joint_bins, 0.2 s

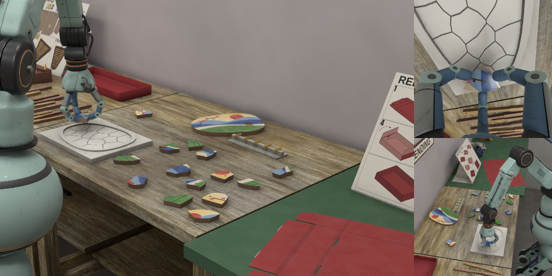R joints -42 34 112 -12 29 -85, 323 311 46, 0 -1 -100, -74 67 -1, 41, tips 0 -30 134, 24 13 132, -24 13 132. Torso joints 277. Base. Camera -548 -1307 660, 60 72 -35, 77 -64 1

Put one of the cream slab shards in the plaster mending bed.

126 132 126 129 127 128 47 128 128 128 128 128 128 128 128 128 128 128 128 128
